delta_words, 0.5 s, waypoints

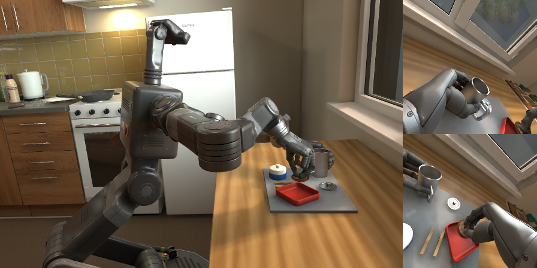R 276 391 886, 0 100 0, 95 0 -33, 2, tips 16 38 125, 24 57 126, 7 54 125, -10 42 56, -22 42 51. L 391 413 1020, -1 30 -95, -100 1 1, 44, tips 16 -16 124, 21 -74 125, 4 -75 125, -13 -75 121, -28 -70 110. Base. Camera 474, -2 27 96, 100 7 0

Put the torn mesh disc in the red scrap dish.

R left 13 down 48 near 14 cw 4 close 2t500511496i498494498m499495498r499502499l500500500 L down 4 away 1 tipleft 1 close 15t503453483i499528491m500516495r500507499l500500500 B500500500
